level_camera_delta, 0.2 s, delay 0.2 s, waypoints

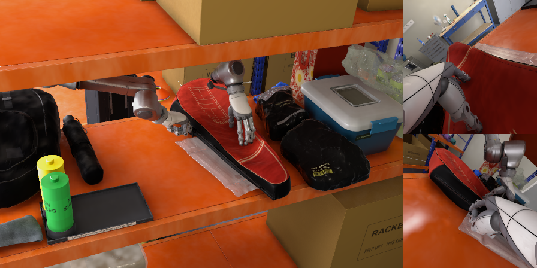R -33 1030 1517, 13 99 6, 81 -14 57, 0, tips 27 85 102, 31 118 131, 6 43 71, -11 40 63. L 184 1019 1555, 2 100 -2, -38 3 92, 104, tips 9 10 133, 24 -109 136, 7 -113 135, -12 -114 131. Base. Camera 1064, 3 55 83, 100 -5 0

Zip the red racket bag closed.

R504502495500502500500t500500501i499505498m500500499r500500500 L499510503502500502486t501496501i501500500m499501500r497503501 B501500500
